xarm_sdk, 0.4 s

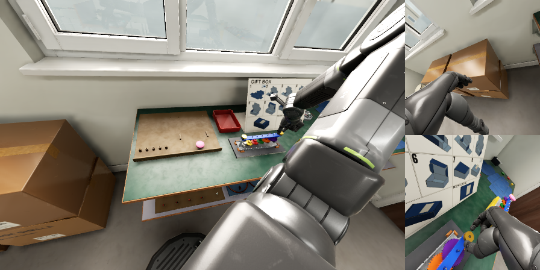R 138 -735 103, -1 0 -100, -28 -96 0, 15, tips 15 26 124, 15 67 125, 6 45 63, -10 43 56, -22 41 51. L 451 241 248, 0 0 -100, -100 0 0, 96, tips 15 12 123, 21 -106 124, 4 -106 125, -13 -107 122, -28 -104 102. Base. Head -46 41. Camera 122 -61 559, 42 -54 -73, -71 -70 10
right.set_servo_cartesian([137.9, -735.0, 103.2, 180.0, 0.4, -16.3])
right.set_gripper_position(130)
right.move_thumb(15.3, 26.4, 124.1)
right.move_index(15.3, 67.5, 124.8)
right.move_middle(6.4, 44.7, 62.8)
right.move_ring(-9.9, 43.3, 55.7)
right.move_little(-21.8, 41.5, 50.6)
left.set_servo_cartesian([450.9, 241.5, 247.9, 179.9, 0.0, -90.0])
left.set_gripper_position(850)
left.move_thumb(15.0, 12.0, 123.1)
left.move_index(21.1, -105.7, 124.2)
left.move_middle(4.0, -106.2, 125.3)
left.move_ring(-12.6, -106.9, 121.5)
left.move_little(-28.1, -104.4, 102.2)
base.move(0.0, 0.0, 0.0)
head.move(-45.7, 41.3)

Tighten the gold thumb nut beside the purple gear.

right.set_servo_cartesian([137.9, -733.3, 103.2, 180.1, -0.2, 35.6])
right.set_gripper_position(142)
right.move_thumb(15.2, 24.5, 124.1)
right.move_index(15.3, 68.4, 124.8)
right.move_middle(6.4, 43.7, 69.4)
right.move_ring(-9.8, 40.8, 63.4)
right.move_little(-21.5, 39.0, 55.9)
left.set_servo_cartesian([450.3, 241.2, 248.3, 179.9, 0.0, -90.0])
